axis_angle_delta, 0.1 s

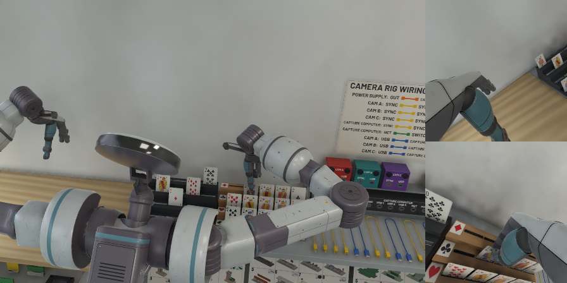R 697 -284 132, -19 -7 -98, 97 -15 -17, 0, tips 21 46 154, 25 63 155, 9 54 87. L 490 450 305, 0 0 -100, -100 0 0, 119, tips 21 14 152, 30 -130 154, 6 -130 154. Camera -953 -417 1117, 88 16 -44, 20 -98 4

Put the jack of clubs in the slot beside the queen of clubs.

right position: 0.0 0.0 0.1; gripper: 0.0; thumb: 0.1 -0.2 0.0; index: -0.1 0.8 0.1; middle: 0.0 0.0 0.1
left position: 0.0 0.0 0.0
